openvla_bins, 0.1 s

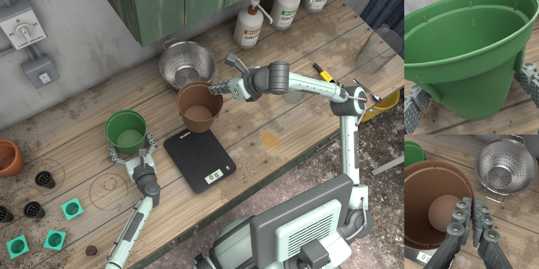R 39 -133 991, -55 -2 83, 68 -58 44, 3. L -243 13 1155, -40 -66 63, 91 -35 21, 107. Camera 1116, 6 -40 -92

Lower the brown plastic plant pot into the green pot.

109 128 124 128 125 123 1 128 128 128 128 128 128 226
